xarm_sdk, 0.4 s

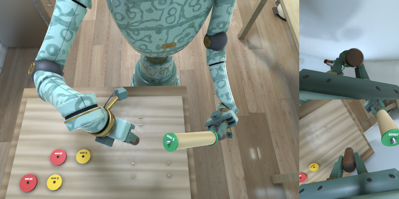R 481 -238 295, 10 36 -93, 57 75 35, 29. L 525 53 165, 55 -65 52, 8 66 75, 29. Base. Camera 650 -220 914, -39 11 -91, 26 97 0
right.set_servo_cartesian([481.1, -237.9, 294.7, 159.3, -7.2, 145.4])
right.set_gripper_position(225)
left.set_servo_cartesian([525.1, 52.8, 164.9, 55.0, 24.3, 23.9])
left.set_gripper_position(225)
base.move(0.0, 0.0, 0.0)

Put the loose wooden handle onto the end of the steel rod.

right.set_servo_cartesian([516.7, -242.0, 381.7, 141.1, -6.1, 166.5])
right.set_gripper_position(162)
left.set_servo_cartesian([524.9, 52.7, 166.4, 54.3, 24.4, 23.6])
left.set_gripper_position(0)
base.move(0.1, 0.0, 0.0)
